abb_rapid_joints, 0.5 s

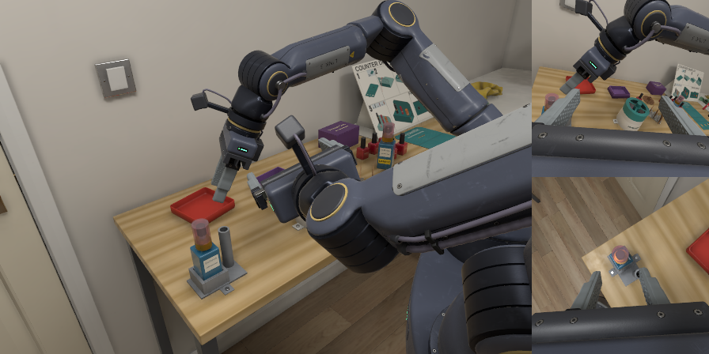R joints -7 47 47 82 122 -60 29, 535 84 228, 36 27 -89, 60 -80 0, 52. L joints 9 -15 -4 139 84 51 68, 368 122 323, 63 -76 -16, -70 -65 30, 110. Torso joints 502. Base. Camera 162 572 564, 43 -77 -47, -89 -45 -7
T_ROB_R: MoveAbsJ [-7.4,47.0,46.6,81.7,121.7,-59.6,28.8], vmax, fine, tool0;
T_ROB_R: g_MoveTo 52.1;
T_ROB_L: MoveAbsJ [9.5,-14.8,-3.5,139.3,83.9,51.2,67.8], vmax, fine, tool0;
T_ROB_L: g_MoveTo 110.0;
Set_torso [502.1];
Set_base [0.0,0.0,0.0];

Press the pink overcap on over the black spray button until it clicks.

Stop;
